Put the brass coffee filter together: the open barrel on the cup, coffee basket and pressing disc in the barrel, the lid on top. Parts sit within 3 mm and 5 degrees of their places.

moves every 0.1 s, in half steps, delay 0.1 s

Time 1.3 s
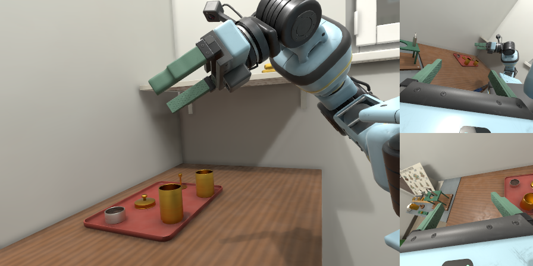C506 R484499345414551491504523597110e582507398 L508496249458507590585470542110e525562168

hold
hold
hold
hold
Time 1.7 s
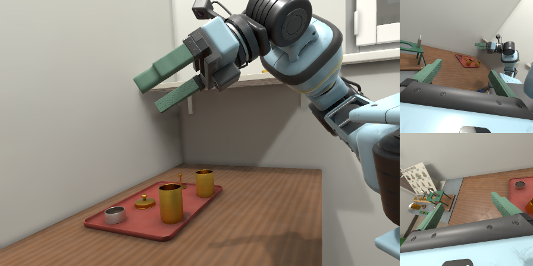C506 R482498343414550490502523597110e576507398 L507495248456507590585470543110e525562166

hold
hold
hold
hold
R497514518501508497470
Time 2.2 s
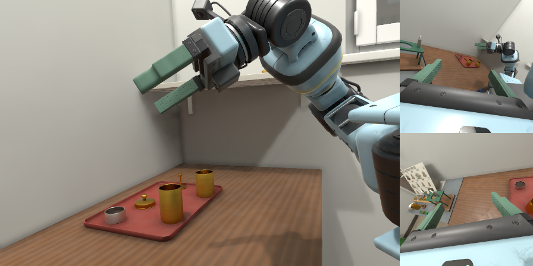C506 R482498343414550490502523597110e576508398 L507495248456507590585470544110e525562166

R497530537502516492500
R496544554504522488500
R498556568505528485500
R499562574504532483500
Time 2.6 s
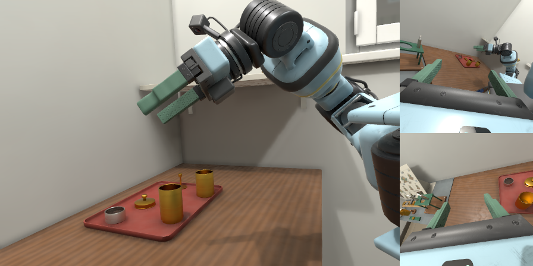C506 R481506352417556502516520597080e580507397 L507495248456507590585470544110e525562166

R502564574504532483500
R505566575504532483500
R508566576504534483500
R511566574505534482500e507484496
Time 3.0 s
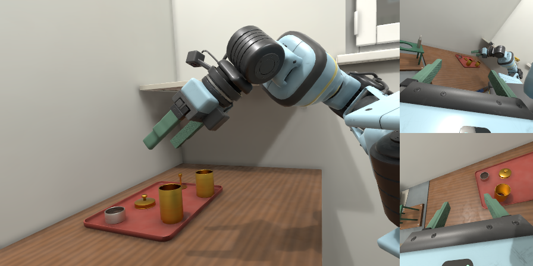C506 R482520369428565523541514590080e586503394 L507495248456507590585470544110e525562166

R515564569506532484500e500486496
R518564566505532485500e500484496
R520560561505530485500e493484497
R516548547504522488500
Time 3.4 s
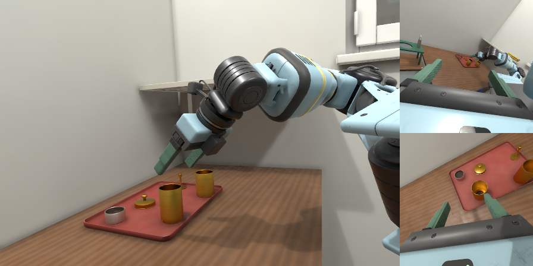C506 R485534384444572541563505578080e587500393 L507495248456507590585470544110e524562166

R512532530502514492500
R508516516500510496500
R503506508
R499502503
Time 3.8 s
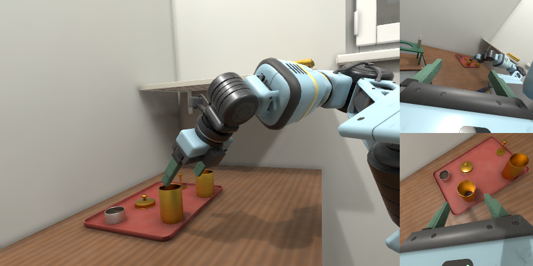C506 R487540390452574547571501571080e586498392 L507495248456507590585470544110e524562166

hold
hold
R493514507502500499500
R485530517
R475546528
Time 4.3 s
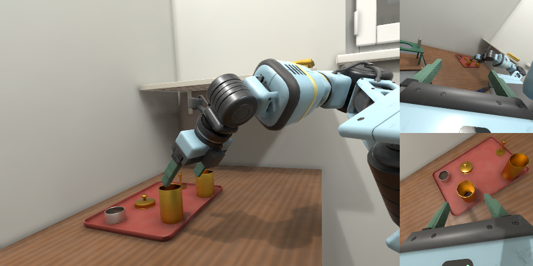C506 R487542391453574548571500571080e585498393 L507495248456507590585470544110e524562166

R469556534e473516513
R468556535
R470548531
R477536524
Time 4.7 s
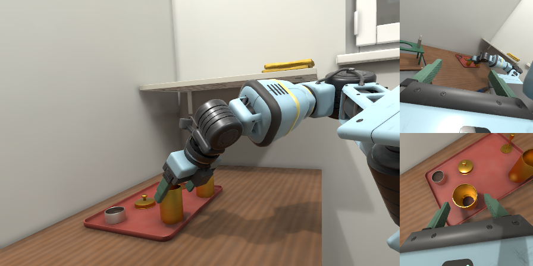C506 R481553397453574548571500571080e579500395 L507495248456507590585470544110e524562166

R484524515
R491514508
R498506504
R500502500
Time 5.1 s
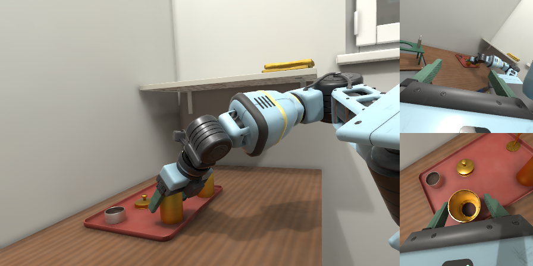C506 R477559401453574548571500571080e575501396 L507495248456507590585470544110e524562166

R500500500
hold
hold
R500500500500500500460
hold
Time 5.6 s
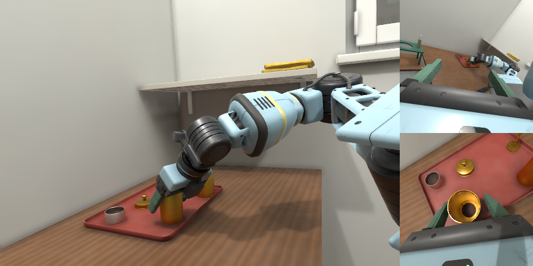C506 R477559401453574548571500571080e575501396 L507495248456507590585470544110e524562166

hold
hold
hold
hold
R500492500
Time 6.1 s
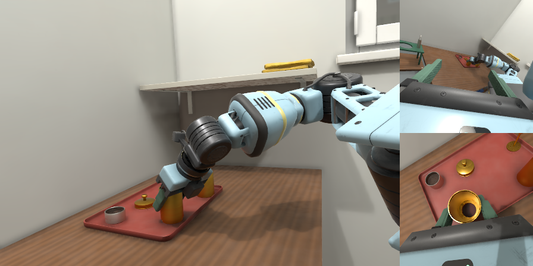C506 R477559401453574548571500571054e575501396 L507495248456507590585470544110e524562166

R501476502
R507458512500504500500e515498498
R516446530500510500500
R526440548500516500500
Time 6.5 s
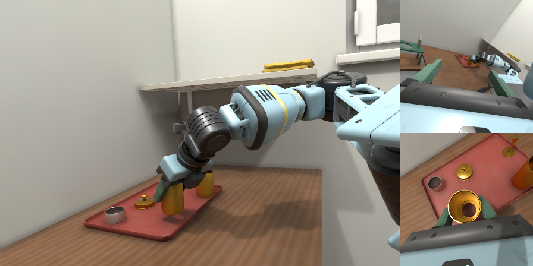C506 R478553403454574549572500569054e577501396 L507495248456507590585470544110e524562166

R532438558500518500500
R532442558500518500500e527490490
R529450553500516500500
R521462541501514502500
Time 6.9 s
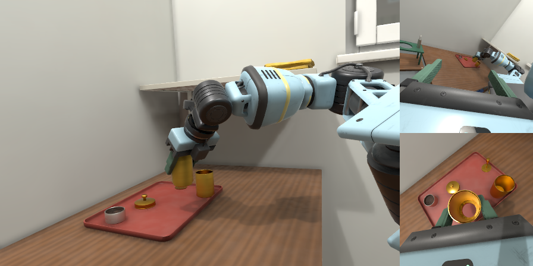C506 R484540415461575554581500559054e583498394 L507495248456507590585470544110e525562166

R515474528501510502500
R508486516
R503492508500502500500
hold
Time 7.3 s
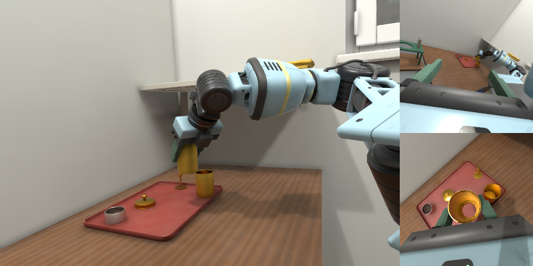C506 R487535421463574556584500554054e585497392 L507495248456507590585470544110e525562166

R500500500
hold
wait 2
R507500515500502500500
R518500531500504500500
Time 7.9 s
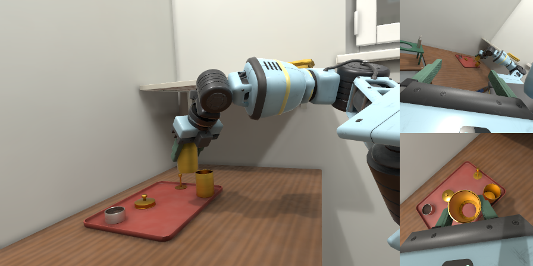C506 R487535421464574556584500554054e585496392 L507495248456507590585470544110e525562166

R526500548500508500500
R531502561500510500500e517506497
R535502566500510500500e517508497
R535504566500510500500e514506496
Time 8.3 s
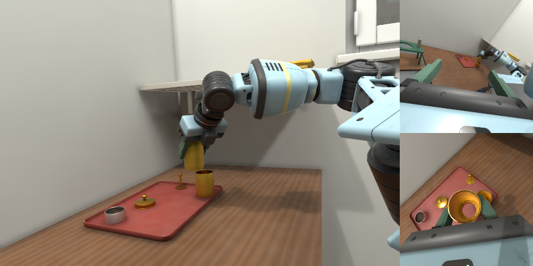C506 R492536430467574558587500550054e588497392 L507495248456507590585470544110e525562166

R526514548
R515524528501504502500
R507526512
R502520503
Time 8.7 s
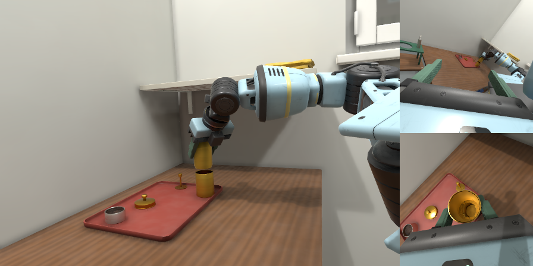C506 R498539441469574559589500545054e590498391 L507495248456507590585470544110e524562166

R500516500
R499516498
hold
R500502500499500498500
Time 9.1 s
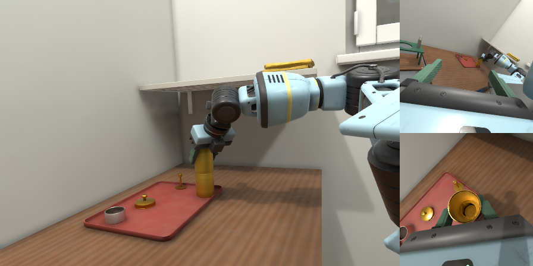C506 R498543442469574560589500545054e590499391 L507495248456507590585470544110e524562166

hold
hold
R500500500500500500521
hold
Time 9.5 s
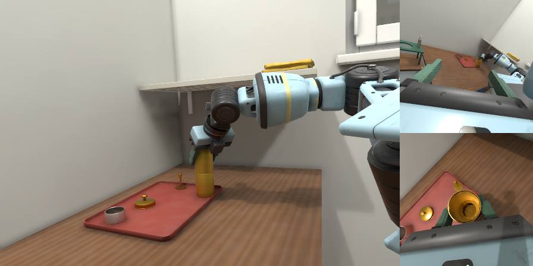C506 R498544442470575559589500545054e590499391 L507495248456507590585470544110e524562166

hold
hold
R502500496
R509500480
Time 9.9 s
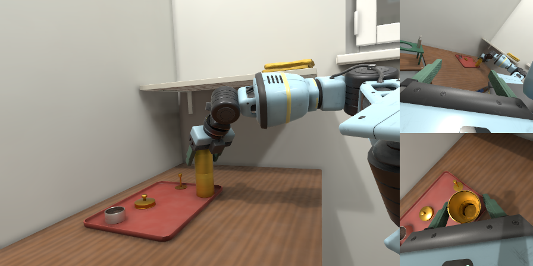C506 R498544442470575560589500545075e590499391 L507495248456507590585470544110e524562166

R519500462e524498489
R529500437e537498484
R529502418500496500500e541494479
R504506410502488499500e525496487
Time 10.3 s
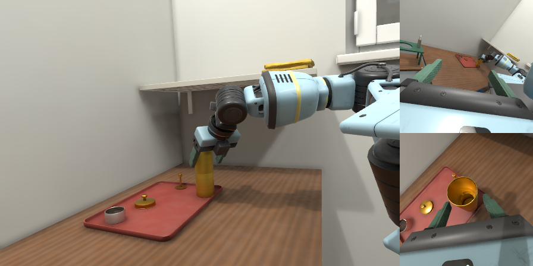C506 R502544433470574560589500545075e595498389 L507495248456507590585470544110e525562166

R474510410501482502500e500500500
R436514425501478502500e461506520
R410516441500476500500e430510535
R396518452500476500500e415514537
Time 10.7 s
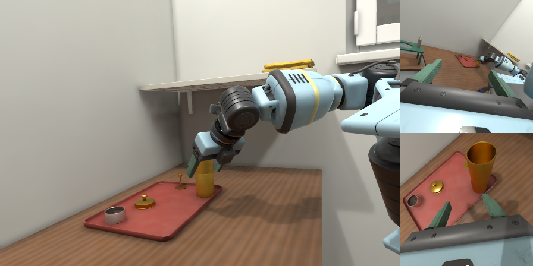C506 R497545415462573557583500555075e595498389 L507495248456507590585470544110e525562166

R393516459501476502500e410518533
R394516460501476502500e409524529
R395514462501478502500e411524523
R401514463501478502500e414528517
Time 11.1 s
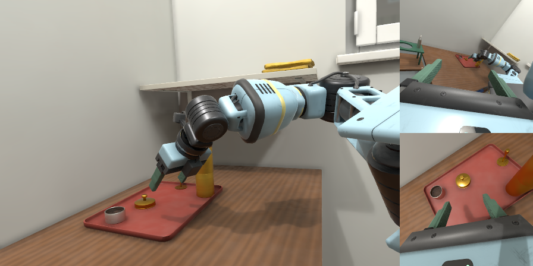C506 R474549405452573549572500569075e575502397 L507495248456507590585470544110e524561166

R410514467502480503500e421528510
R432510475502486503500e442526506
R456506483501490502500
R476500492
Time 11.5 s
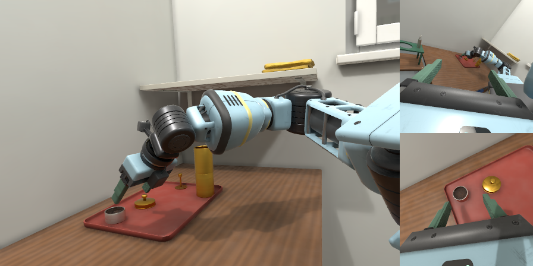C506 R456552399446572543562500578075e558508399 L507495248456507590585470544110e524562166

R491500496500498500500
hold
R500500500
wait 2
R490512506500500500497
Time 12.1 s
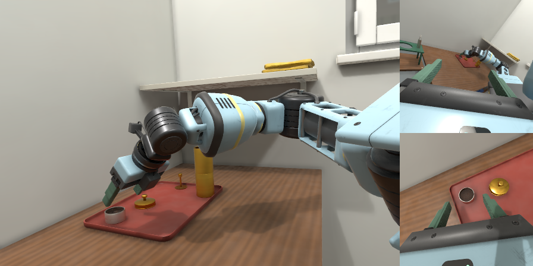C506 R451552397444572542560500580075e556510399 L507495248456507590585470544110e524562166

R481524515
R472534520
R469538522
R476532518
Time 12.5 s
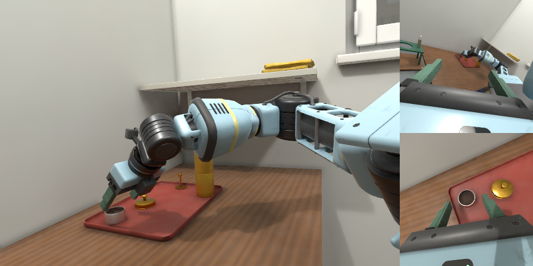C506 R448556400444572542560500580072e553511399 L507495248456507590585470544110e524562166

R484520512
R493510507
R498504504
hold
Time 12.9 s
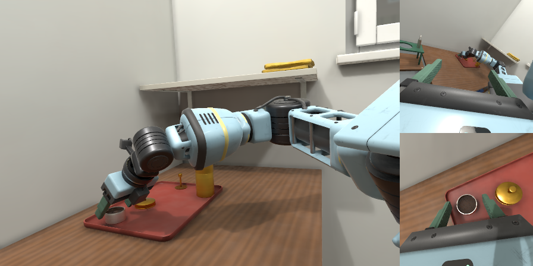C506 R444561402444572542560500580072e549513399 L507495248456507590585470544110e524562166

hold
R499500498500498500463
hold
hold
hold
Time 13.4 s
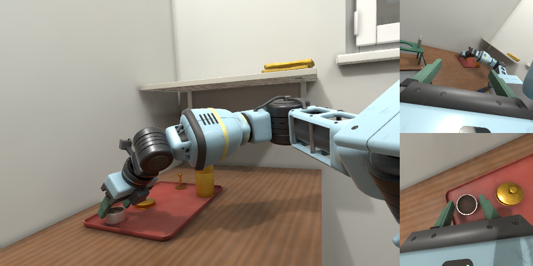C506 R444562402444572541559500581058e549513399 L507495248456507590585470544110e524562166

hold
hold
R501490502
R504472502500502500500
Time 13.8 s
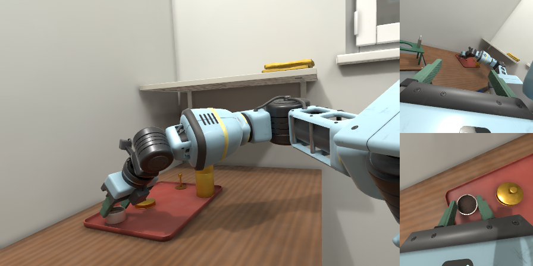C506 R444562403444572541559500581046e549513399 L507495248456507590585470544110e524562166

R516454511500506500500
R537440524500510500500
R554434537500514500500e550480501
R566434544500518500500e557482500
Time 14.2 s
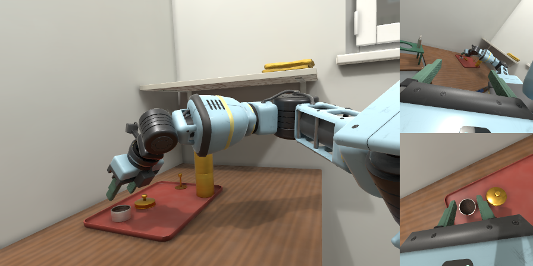C506 R448553405445572543562500578047e553510399 L507495248456507590585470544110e524562166

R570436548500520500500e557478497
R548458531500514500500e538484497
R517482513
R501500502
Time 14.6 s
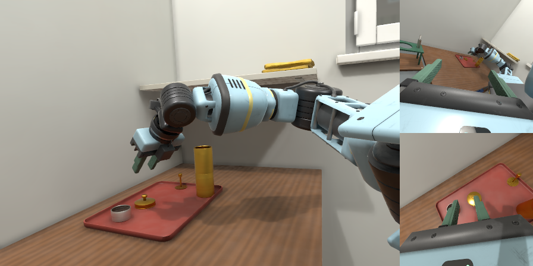C506 R461540414451571550572500570035e564506399 L507495248456507590585470544110e525562166

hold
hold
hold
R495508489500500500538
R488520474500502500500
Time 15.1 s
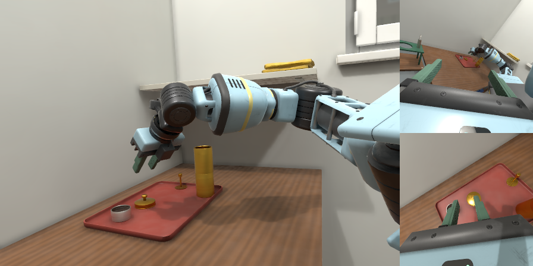C506 R461540414451571550572500570035e564506399 L507495248456507590585470544110e525562166

R479532459
R473538451500502500500
R475538449500504500500
R478534455
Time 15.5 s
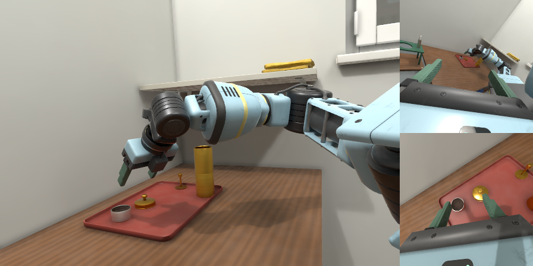C506 R457546406452571551573500569073e558508399 L507495248456507590585470544110e525562166

R486524466
R492516479
R496508490500502500500
R498504497
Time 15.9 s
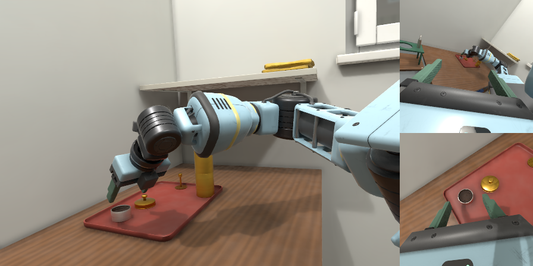C506 R454551399452571552574500568073e552510399 L507495248456507590585470544110e525562166

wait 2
R500500500
hold
R498502501
R491512508
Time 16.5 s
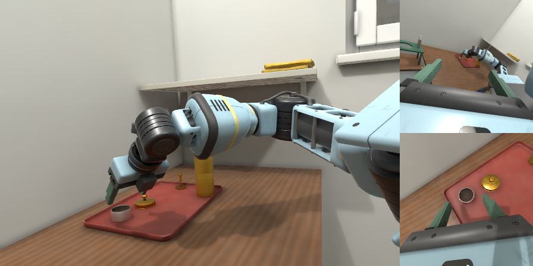C506 R453552398453571552574500567073e551511399 L507495248456507590585470544110e525562166

R484524515
R477534524
R475536528
R479530523
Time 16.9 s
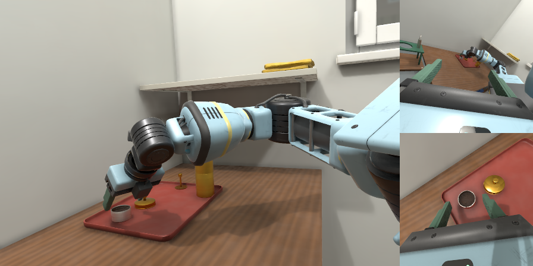C506 R449558402453571552574500567073e549512399 L507495248456507590585470544110e525562166

R488522515
R493510507
R495502503
R498500501
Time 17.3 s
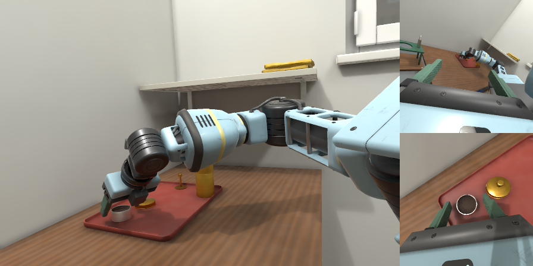C506 R447562405453571552574500567073e546513399 L507495248456507590585470544110e525562166

hold
hold
R500502500500500500462
hold
R500502500
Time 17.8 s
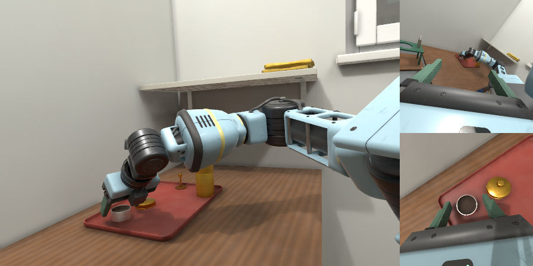C506 R447562405453571552574500567065e546513399 L507495248456507590585470544110e525562166

R500498500
R503482501
R507464503
R524446516500504500500e525492503
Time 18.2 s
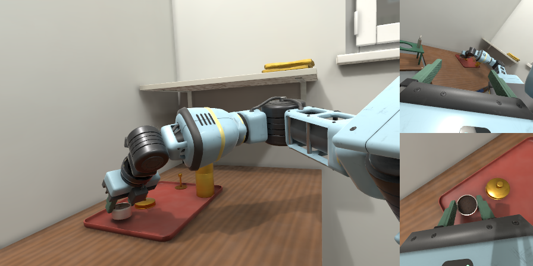C506 R447561405453571552574500567047e547513399 L507495248456507590585470544110e525562166

R544436529500508500500
R558432539500510500500
R564434542500510500500
R566434544500510500500
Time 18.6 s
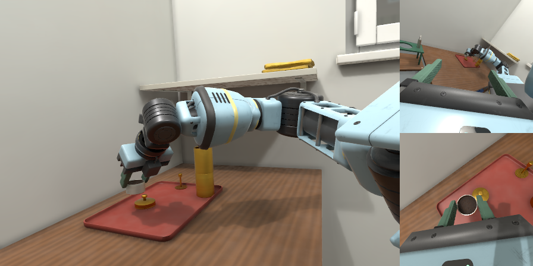C506 R457546412456571555578500563047e555509399 L507495248456507590585470544110e525562166

R566434544500512500500e556482495
R567434545500512500500e551488494
R566436544500512500500
R561440540500510500500
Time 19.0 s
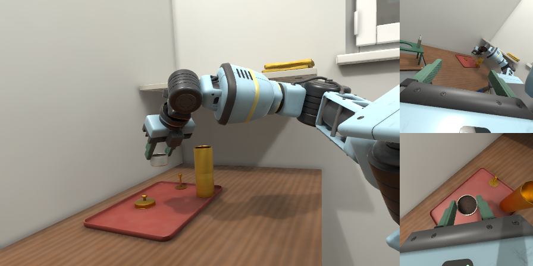C506 R471531422461571558583500556047e568504398 L507495248456507590585470544110e525562166

R553446535500510500500
R540462526
R525476517500504500500
R513486509
